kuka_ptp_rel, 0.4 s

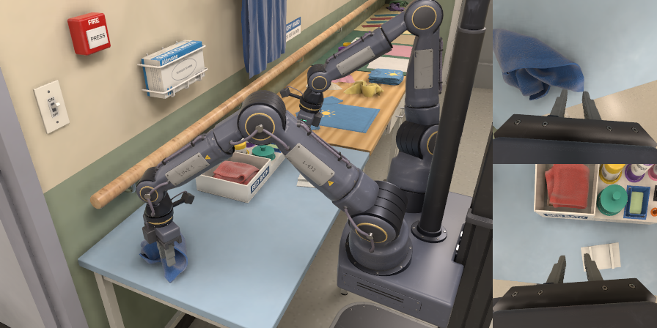R joints -53 17 -36 116 -15 42 12, 415 -117 187, 25 6 -97, 26 -97 0, 34. L joints 5 43 -28 76 1 56 -136, 526 415 67, 0 0 -100, -94 35 0, 28. Torso joints 451. Base. Camera -128 1002 830, 48 -72 -50, -84 -53 -4

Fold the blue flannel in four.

L: PTP_REL {A1 1.41, A2 2.31, A3 0.89, A4 0.98, A5 0.48, A6 -3.92, A7 0.21}
